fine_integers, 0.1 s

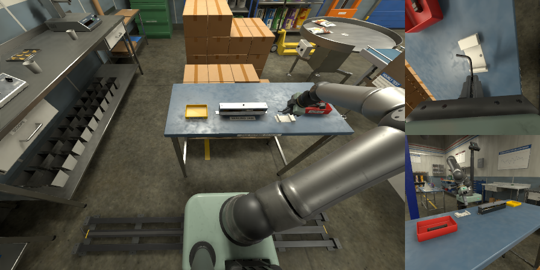R 557 -344 75, 40 6 -92, -89 25 -37, 4. Base. Camera 5 149 633, 58 -1 -81, -2 -100 0
55678,-34396,7544,-17044,21771,-2817,406,0,0,0

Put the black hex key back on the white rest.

55363,-35957,6355,-18035,18625,-2464,0,-8,2,0
